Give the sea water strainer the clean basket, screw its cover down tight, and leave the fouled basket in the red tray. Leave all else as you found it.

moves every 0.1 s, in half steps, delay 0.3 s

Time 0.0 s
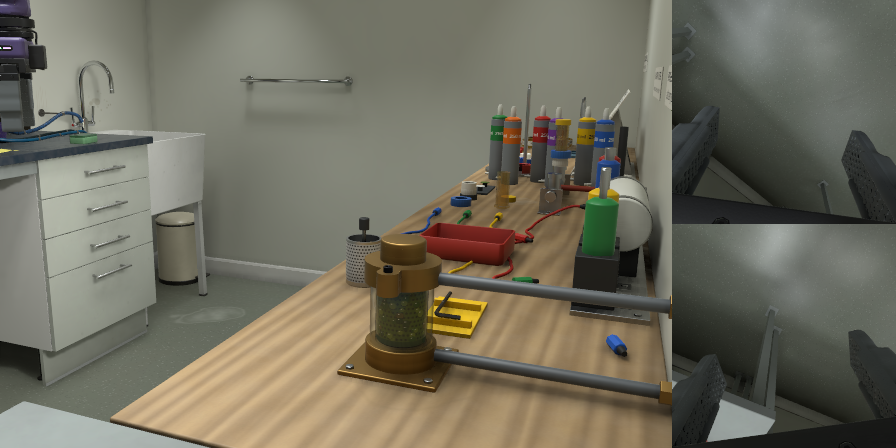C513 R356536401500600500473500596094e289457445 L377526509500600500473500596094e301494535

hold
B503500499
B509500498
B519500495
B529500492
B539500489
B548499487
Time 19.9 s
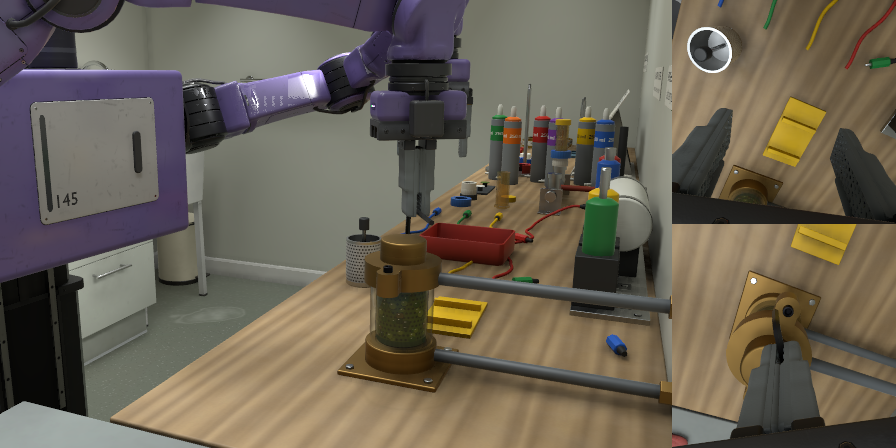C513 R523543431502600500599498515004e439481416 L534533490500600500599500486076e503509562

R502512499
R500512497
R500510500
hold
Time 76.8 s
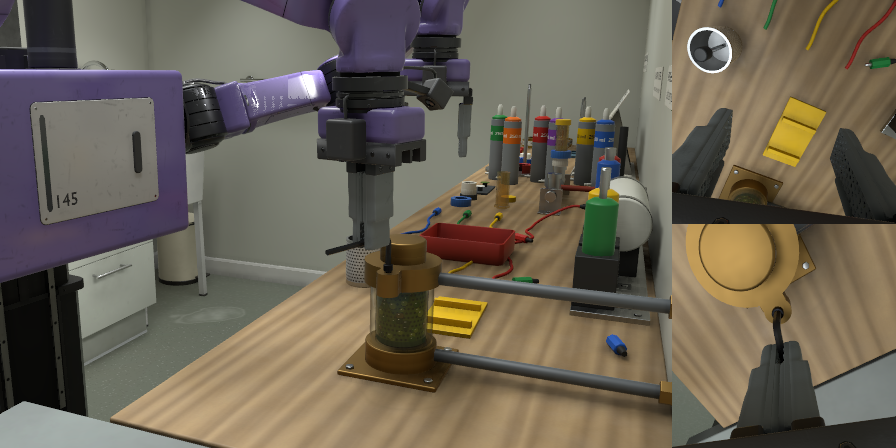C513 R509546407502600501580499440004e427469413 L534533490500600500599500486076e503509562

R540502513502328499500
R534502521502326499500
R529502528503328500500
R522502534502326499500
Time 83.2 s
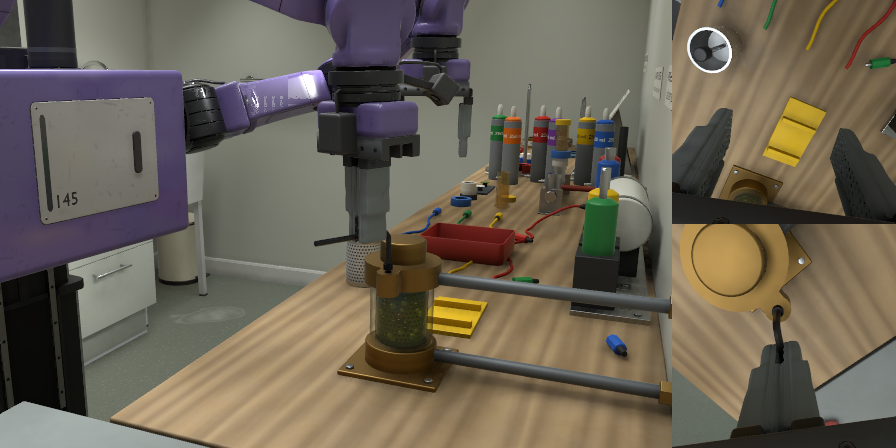C513 R508544408503600501562499422004e426467416 L534533490500600500599500486076e503509562

hold
R505502493498466501500
R512502489498428501500
R521502484501386502500
R529502485501358502500
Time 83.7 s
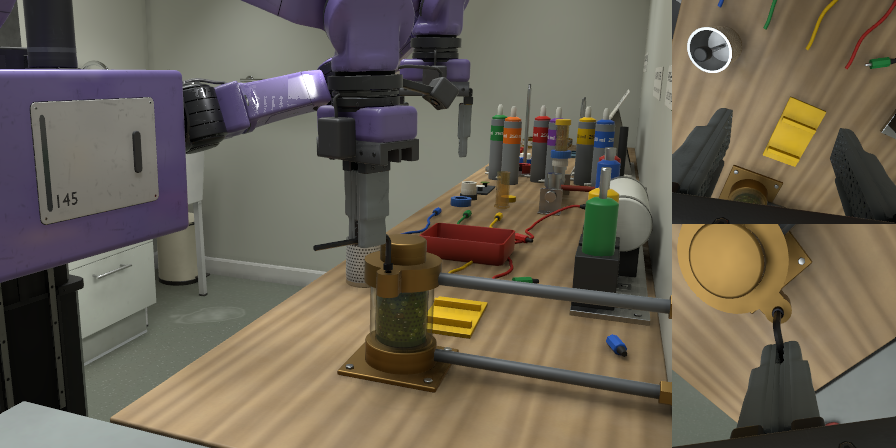C513 R508545409503600501562499421004e426467417 L534533490500600500599500486076e503509562

R536502490501340502500
R540502494502332499500e532552440
R541502504502328499500e535556449
R539502514502328499500e535558458
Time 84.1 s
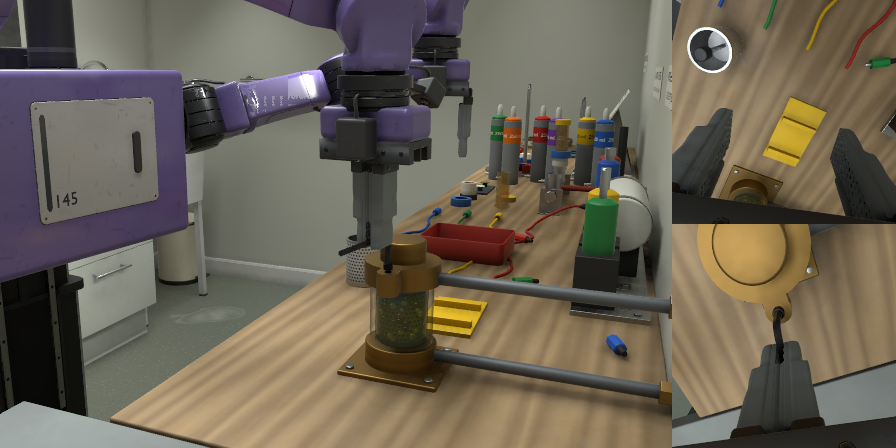C513 R510545407501600501590499456004e428470411 L534533490500600500599500486076e503509562

R534502521502328499500
R529502528502328499500
R522502534503328500500
R514502538503326500500
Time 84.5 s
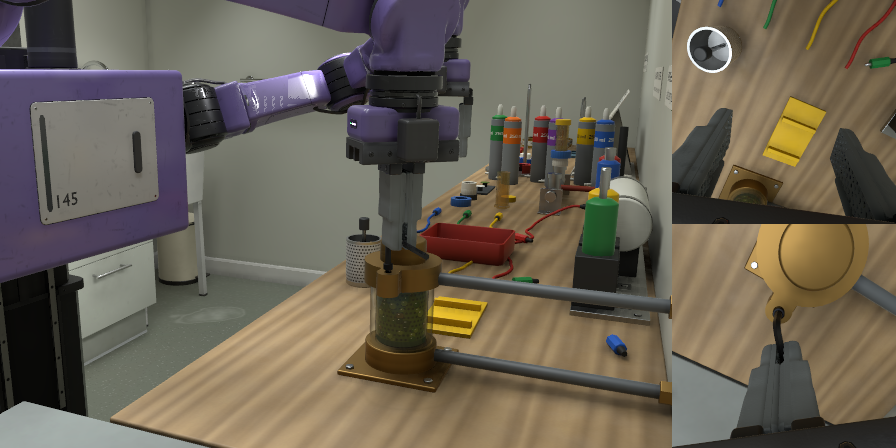C513 R516545407499600502591500541004e434478403 L534533490500600500599500486076e503509562

R504502541503326500500e515530487
R496502541503326500500e507522481
R486502539502326499500e499516472
R479502534503328500500e494514466
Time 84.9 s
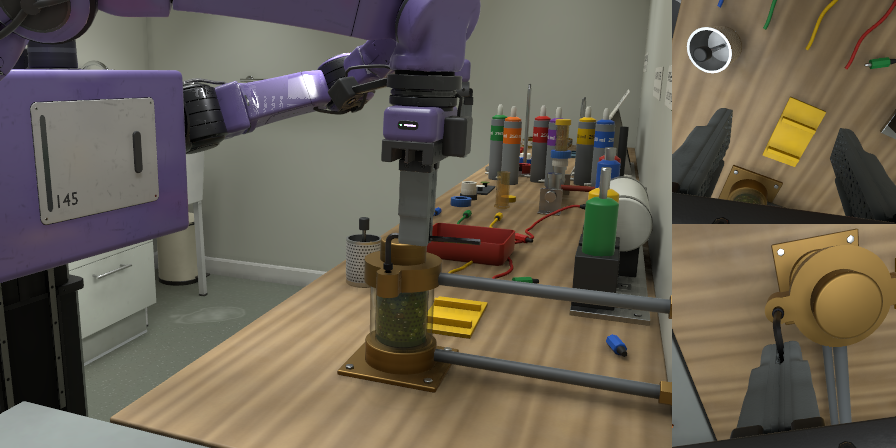C513 R520545411498600501526500597004e438485401 L534533490500600500599500486076e503509562

R471502528501328502500e487512458
R466502522501328502500e485514449
R461502513501326502500e483518441
R459502504501326502500e480526435
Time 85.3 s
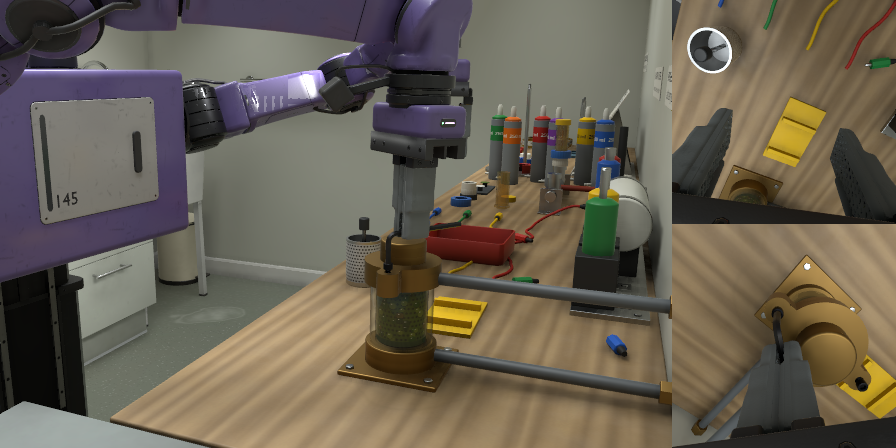C513 R519545417498600499441500581004e439487398 L534533490500600500599500486076e503509562

R459500496501326502500e481534432
R461500486501326502500e481542432
R465500478501326502500e479548433
R469500471501328502500e484556439
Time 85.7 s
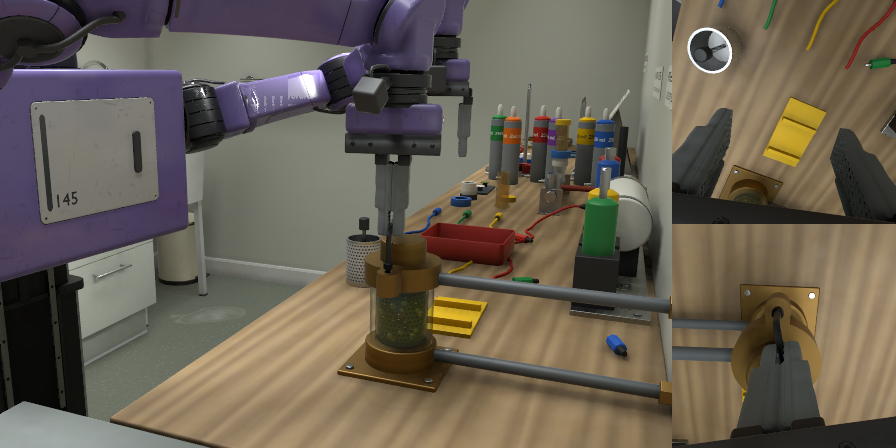C513 R514545420499600497400499505004e436489390 L534533490500600500599500486076e503509562

R478500466501328502500e485560447
R486500462500328500500e489564454
R494500460500328500500e497566466
R503502460499332498500e503566476
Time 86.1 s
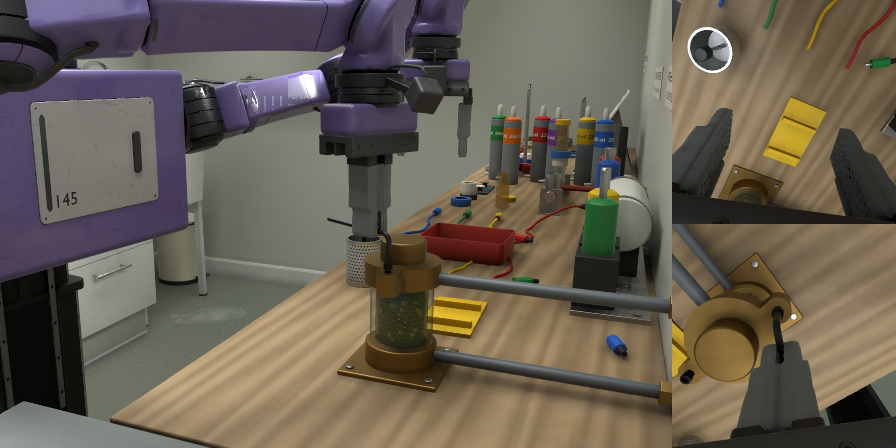C513 R508545418501600498434499425004e433496380 L534533490500600500599500486076e503509562

R508502464500350500500e507560486
R512500471499376498500e509546495
R510494481499418498500e508528501
R505488490497458500500
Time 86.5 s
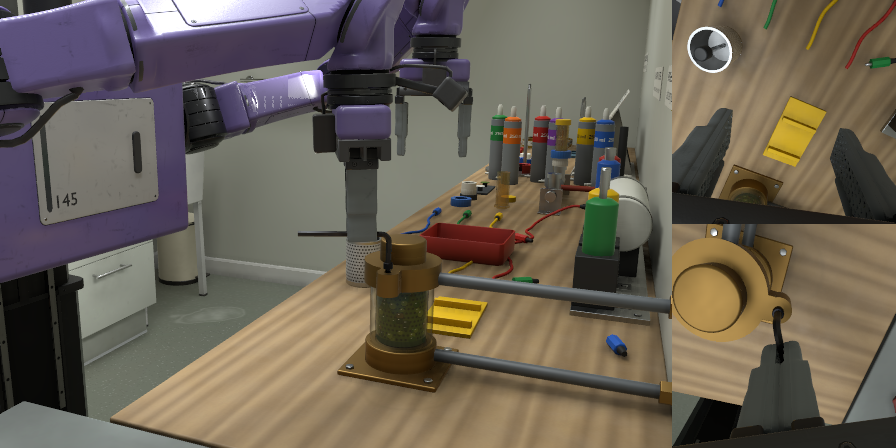C513 R507545412502600500517500401004e432506374 L534533490500600500599500486076e503509562

R500486500497502500500
R494488508499540498500
R490494519500584500500
R488496526500620500500e490450506
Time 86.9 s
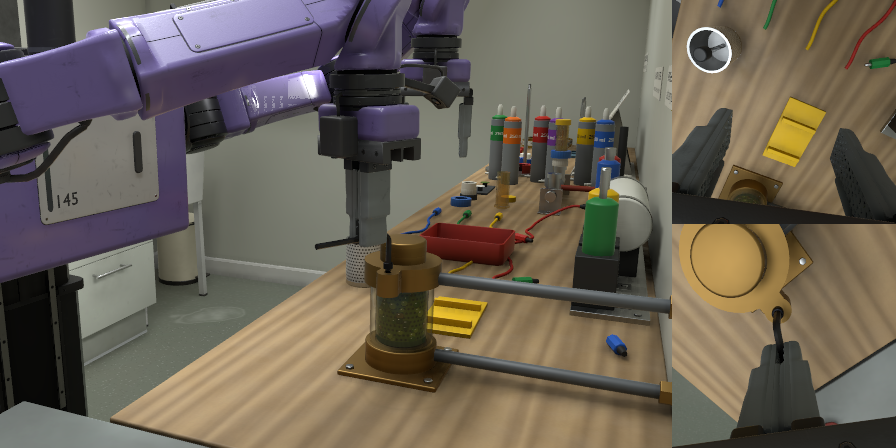C513 R508545409502600501565500424004e433511374 L534533490500600500599500486076e503509562

R492498533500646500500e495444515
R497498537500658500500e498440525
R504500539500664500500e503440534
R513500536500666500500e507440544
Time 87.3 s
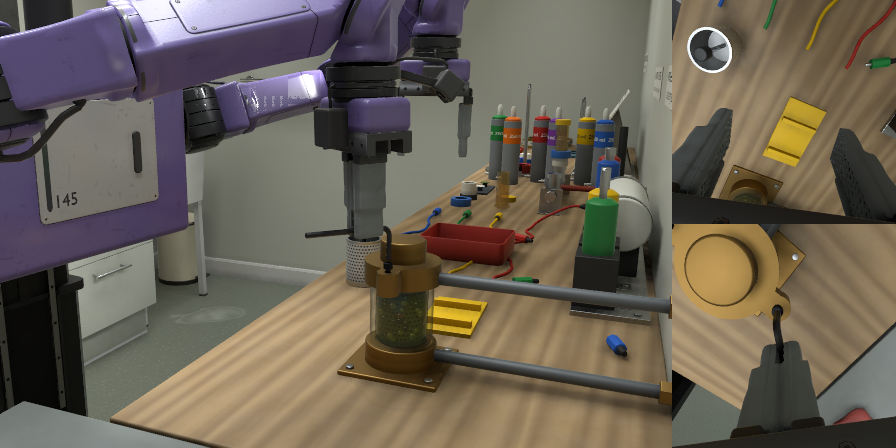C513 R507543410502600500538499407004e432506374 L534533490500600501599500486076e503509562

R520500533500666500500e512444553
R528498526500666500500e514448559
R533498519499666498500e517456562
R536498511499666498500
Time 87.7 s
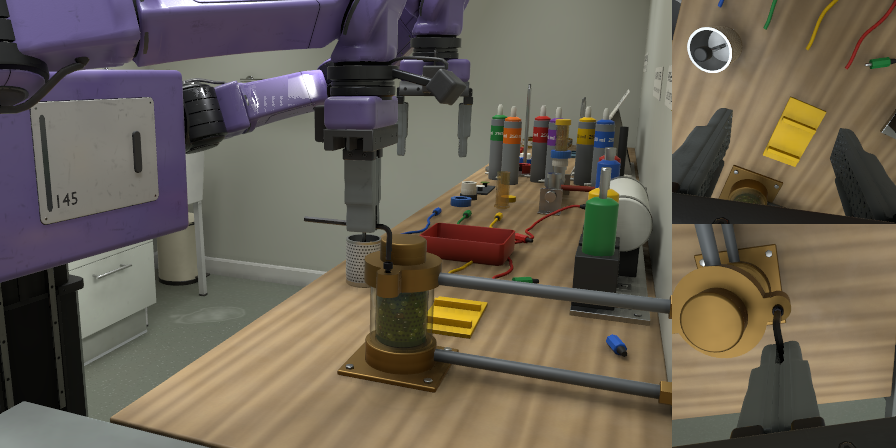C513 R507543416501600498458499409004e433497379 L534533490500600501599500486076e503509562

R538498504499666498500
R539498496499666498500
R538498488499666498500e516484555
R534498481499666498500e515492548
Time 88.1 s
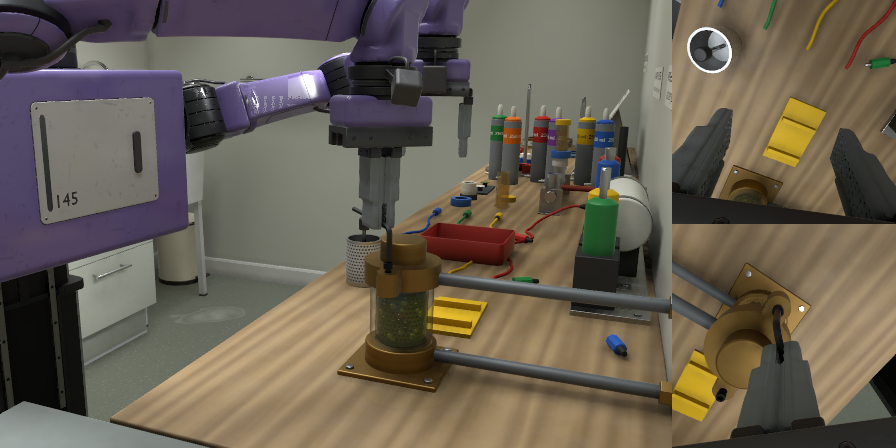C513 R512543420499600498404498473004e435490388 L534533490500600501599500486076e503509562

R529498475499666498500e512496538
R523500469500664500500
R515498466500664500500
R507498462500666500500
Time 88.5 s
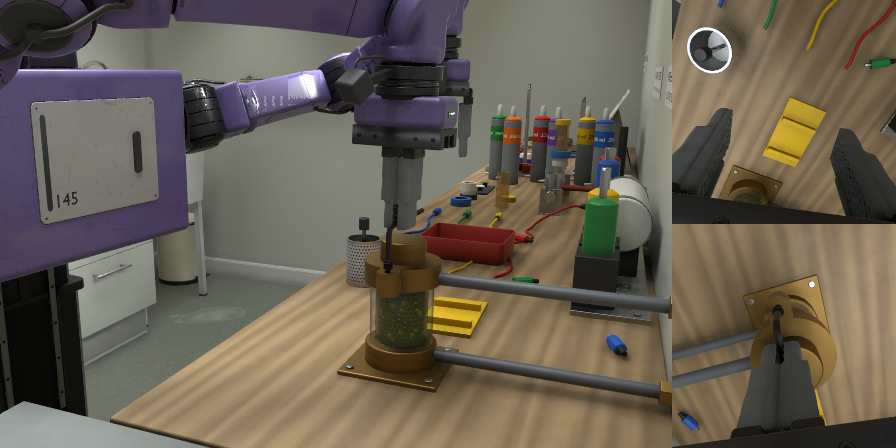C513 R517543418497600499417499555004e438487397 L534533490500600500599500486076e503509562

R498498462499666498500
R490500461499666498500e481470503
R483500465499666498500
R477500470500666500500
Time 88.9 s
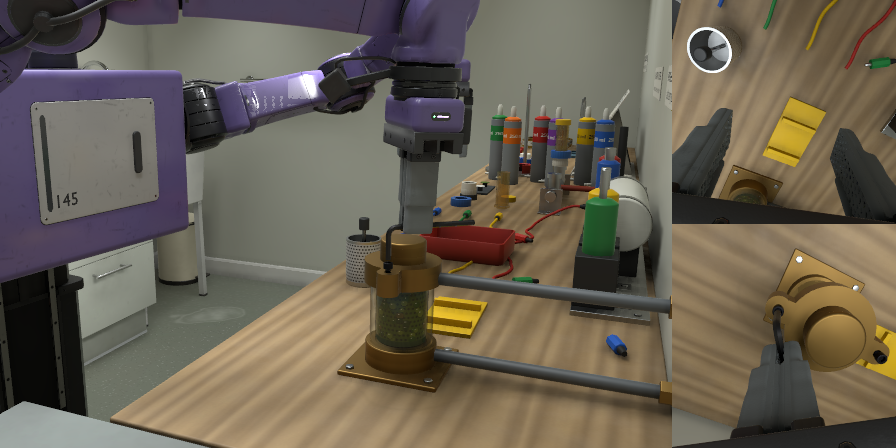C513 R520543414497600501487499599004e439486401 L534533490500600501599500486076e503509562

R471500475500666500500
R466498482500666500500
R462498490500666500500
R460498497500666500500e463448543
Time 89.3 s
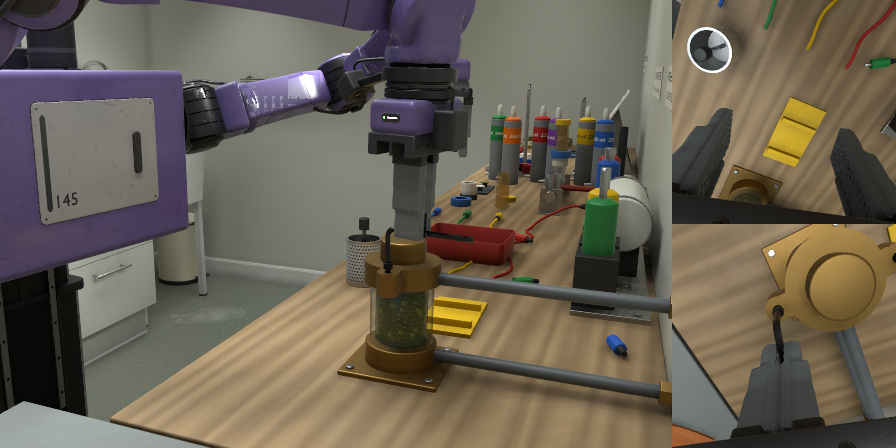C513 R519544408499600502567499574004e436481402 L534533490500600500599500486076e503509562

R461498504500666500500e467454550
R464500510500660500500
R472500514500634500500
R479502513500602500500
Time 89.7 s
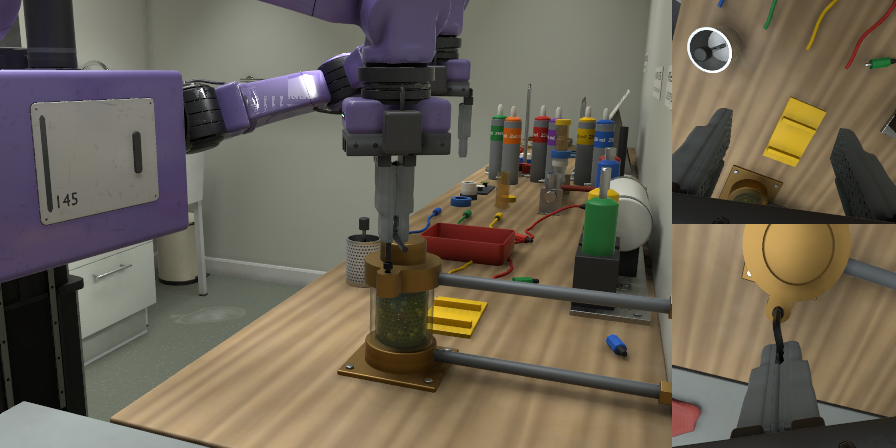C513 R513543406501600502600499498004e430473407 L534533490500600500599500486076e503509562

R489504509500562500500
R494506505
R498510501
R500510500
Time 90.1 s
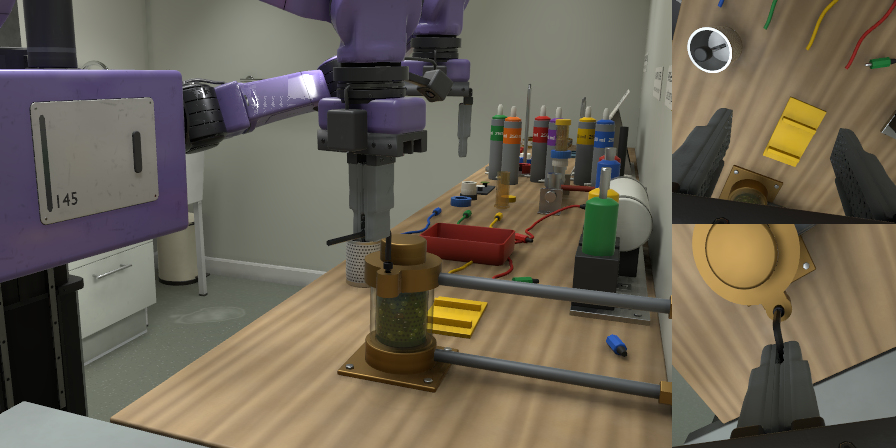C513 R509543408502600501572499431004e426468416 L534533490500600500599500486076e503509562

R500508500
hold
hold
hold
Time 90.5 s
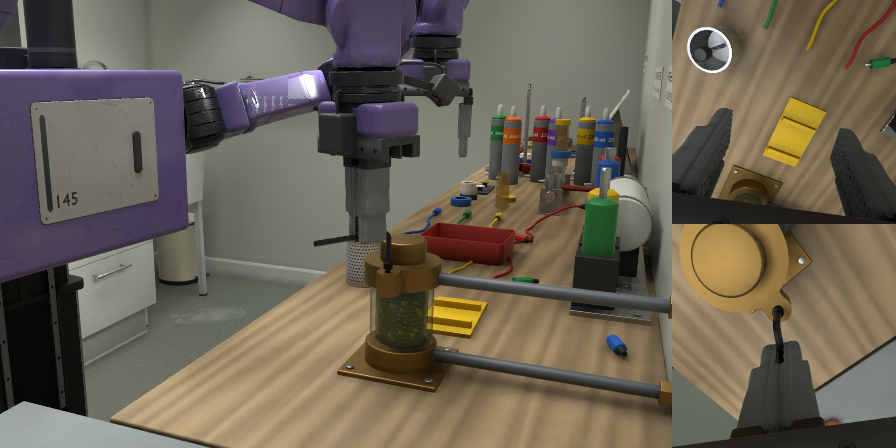C513 R508545409502600501562499421004e426467418 L534533490500600501599500486076e503509562

R505502493500466500500
R512502489500428500500
R521502484500386500500
R529502485500358500500
R536502490500340500500
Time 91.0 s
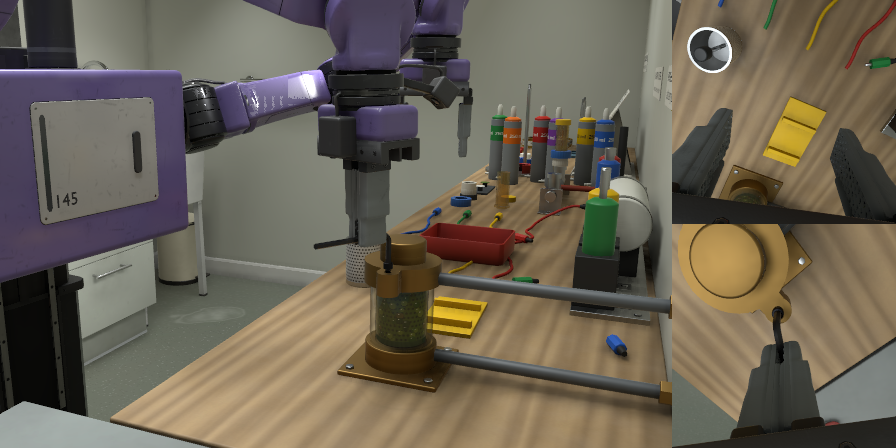C513 R508545409503600501563499423004e426467417 L534533490500600500599500486076e503509562

R540502494500332500500e534552439
R541502504502328499500e536556447
R540502513502328499500e537558457
R534502521502328499500e535554470
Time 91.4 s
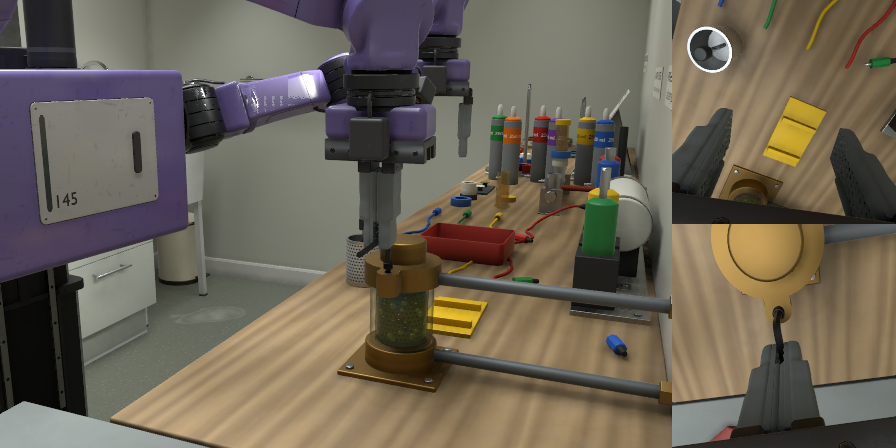C513 R512545406501600502597499476004e429471409 L534533490500600500599500486076e503509562

R529502528502328499500
R522502534502328499500
R514502538503328500500
R506502540503328500500
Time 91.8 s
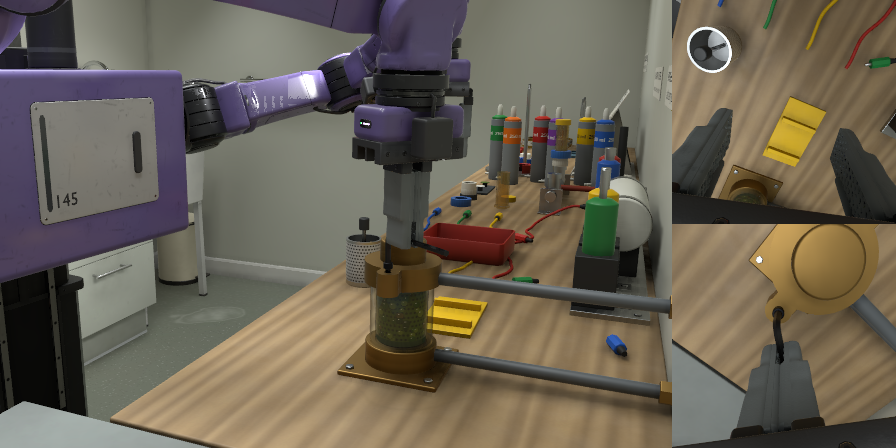C513 R518545407499600502580500560004e435480403 L534533490500600500599500486076e503509562

R496502541503328500500e508522482
R488502537502328499500e500516473
R479502534502328499500e494512463
R472502529500328500500e489512457
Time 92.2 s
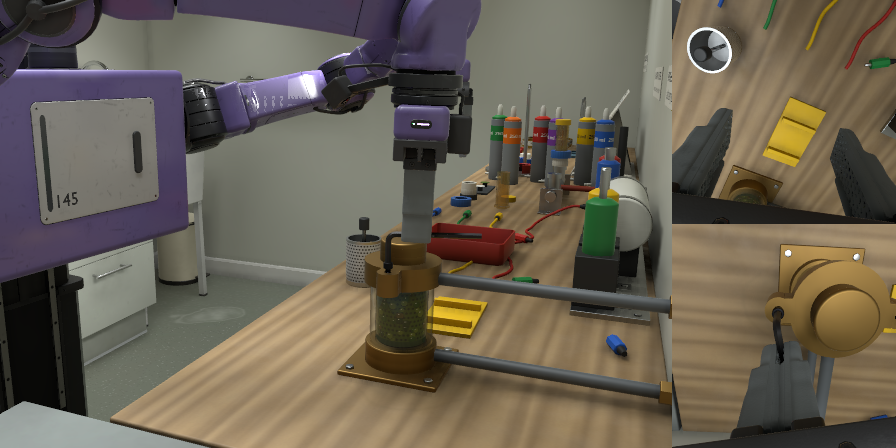C513 R520545412497600501504499600004e439485402 L534533490500600500599500486076e503509562

R466502522501328502500e486512451
R462502514501326502500e483518444
R460502506501326502500e482524436
R459502496501326502500e481532432
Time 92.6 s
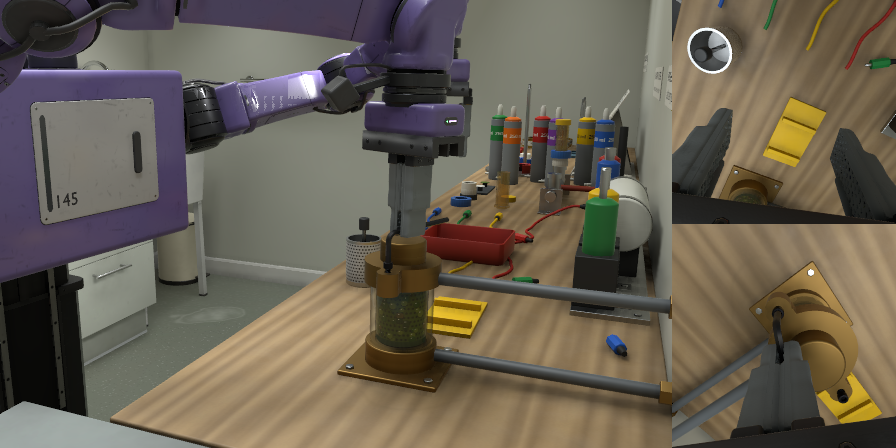C513 R518545418498600499425500566004e438487397 L534533490500600500599500486076e503509562

R460502487501328502500e479540431
R466500479501328502500e479546433
R471500472501328502500e483554438
R478500466500328500500e487558445
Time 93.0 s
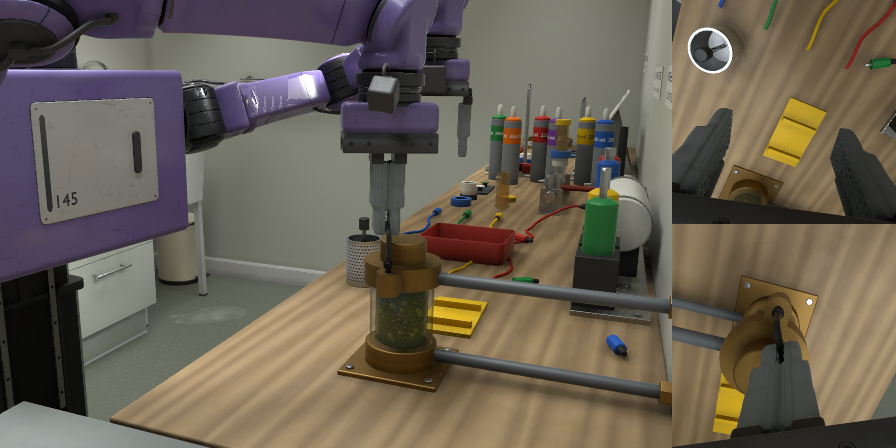C513 R513545420500600497401499483004e435490389 L534533490500600500599500486076e503509562

R484502461500328500500e489564451
R494502460500328500500e497570463
R501502459497328500500e500566473
R511502461497328500500e509570486
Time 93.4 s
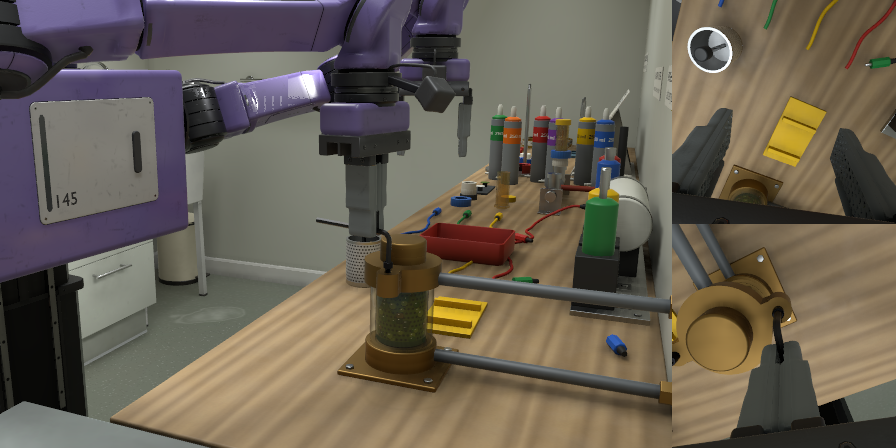C513 R508545416502600498451499413004e433497379 L534533490500600500599500486076e503509562

R519502464499332498500e517566498
R520502472500356500500
R520500480500386500500
R514498488500428500500
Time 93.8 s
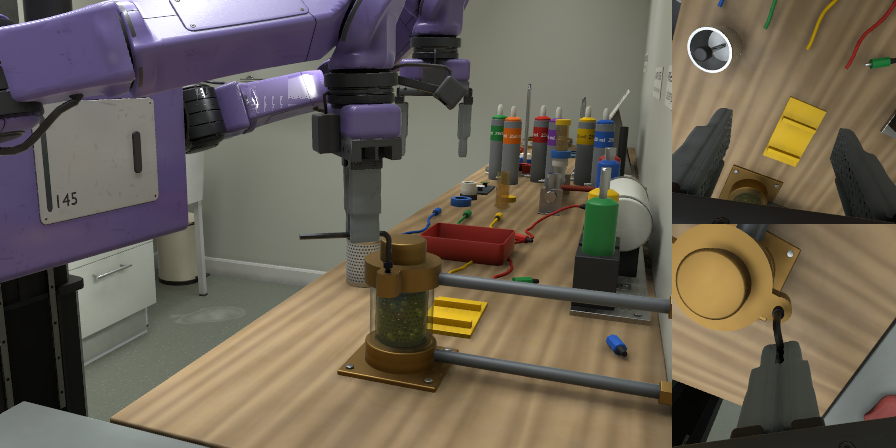C513 R507545411502600500537499407004e432507374 L534533490500600500599500486076e503509562

R508494493499460498500
R503486497
R502478499
R500472500
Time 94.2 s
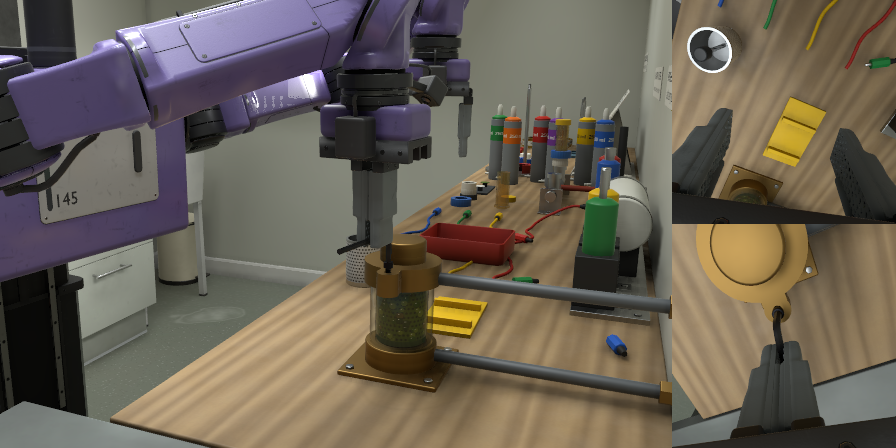C513 R510545407502600502586499450004e435514375 L534533490500600500599500486076e503509562

R500474500
R500480500
R500488500
hold
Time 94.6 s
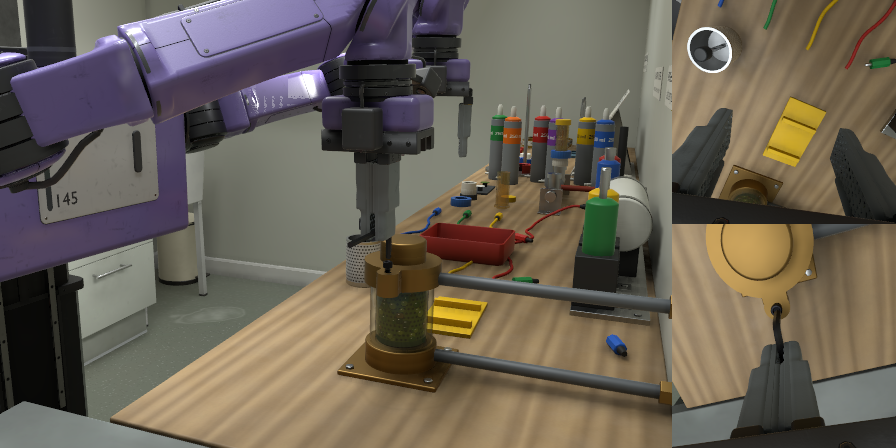C513 R510542407502600502590499456004e435513375 L534533490500600500599500486076e503509562

hold
hold
R499494498 L498502491
R495486494500502500500 L494502478
